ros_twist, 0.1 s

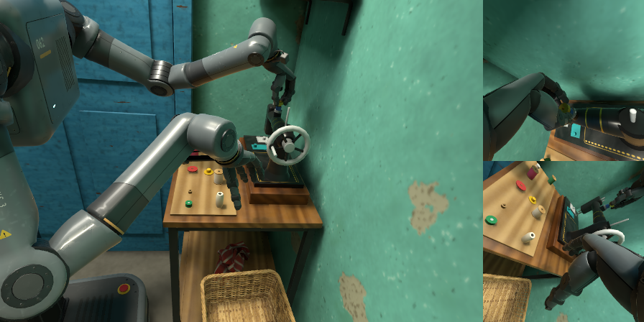R 520 -126 135, 30 -16 -94, 49 87 1, 96, tips 17 -13 122, 29 106 123, 6 107 125, -18 107 121. L 703 150 274, 0 0 -100, -89 -45 0, 19, tips 17 -29 123, 25 -64 124, 6 -64 124, -13 -41 65. Base. Camera 333 -661 548, 26 82 -50, 96 -25 10

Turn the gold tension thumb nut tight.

right_twist: {linear: {x: 0.000, y: 0.000, z: 0.000}, angular: {x: 0.00, y: 0.00, z: 0.00}}
right_gripper: {position: 0.096}
right_thumb: {thumb_x: 0.000, thumb_y: 0.000, thumb_z: 0.000}
right_index: {index_x: 0.000, index_y: 0.000, index_z: 0.000}
right_middle: {middle_x: 0.000, middle_y: 0.000, middle_z: 0.000}
right_ring: {ring_x: 0.000, ring_y: 0.000, ring_z: 0.000}
left_twist: {linear: {x: -0.010, y: -0.007, z: -0.002}, angular: {x: 0.00, y: -0.02, z: -1.99}}
left_gripper: {position: 0.003}
left_thumb: {thumb_x: 0.000, thumb_y: 0.000, thumb_z: 0.000}
left_index: {index_x: 0.000, index_y: 0.000, index_z: 0.000}
left_middle: {middle_x: 0.000, middle_y: 0.000, middle_z: 0.000}
left_ring: {ring_x: 0.000, ring_y: 0.000, ring_z: -0.011}
cmd_vel: {linear: {x: 0.000, y: 0.000}, angular: {z: 0.00}}
